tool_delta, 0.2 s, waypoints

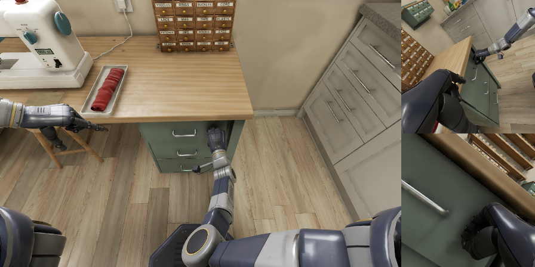R 41 667 470, -12 62 77, -10 -78 62, 0, tips 13 36 122, 19 46 123, 7 43 68, -10 41 61, -21 40 55. L -347 434 288, 18 98 3, -87 17 -46, 71, tips 15 12 123, 15 -106 124, 7 -44 74, -10 -40 66, -21 -39 60. Base. Head 0 55. Camera 744, 0 82 57, 100 0 0

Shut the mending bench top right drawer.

R498504505500500500500t501503499i500508502m500500501r500500500l500500500 L500500500500500500501t500499501i500500500m500500500r500500500l499500499
